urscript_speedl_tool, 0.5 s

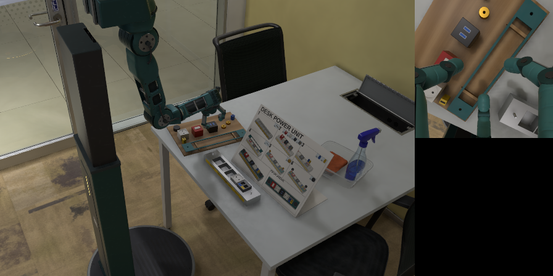R 51 1186 1644, 17 94 30, 51 18 -84, 61, tips 0 -39 152, 34 19 153, -34 20 152. Base. Camera 1323, 2 62 78, 100 -2 0

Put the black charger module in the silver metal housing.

speedl(in_tool([0.059, -0.122, 0.090, -0.35, -0.52, 0.20]), a=5)
rq_move(149)
set_thumb([0.000, 0.000, 0.000])
set_index([0.000, 0.000, 0.000])
set_middle([0.000, 0.000, 0.000])
set_base([0.000, 0.000, 0.000])
